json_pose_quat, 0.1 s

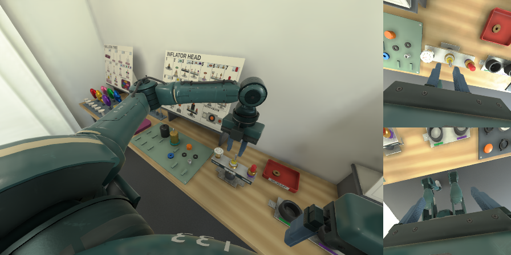R 243 -99 215, 0 0 -100, 0 -100 0, 110. L 435 122 152, 0 0 -100, 0 -100 0, 30. Base. Camera 98 52 481, 63 49 -60, 61 -79 0
{"right": {"position": [0.243, -0.099, 0.215], "rotation": [0.000, -1.000, 0.000, 0.000], "gripper": 0.110}, "left": {"position": [0.435, 0.122, 0.152], "rotation": [0.002, 1.000, -0.002, 0.001], "gripper": 0.030}, "base": [0.000, 0.000, 0.000]}

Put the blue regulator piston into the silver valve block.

{"left": {"position": [0.426, 0.156, 0.156], "rotation": [0.002, 1.000, -0.002, 0.000], "gripper": 0.041}}
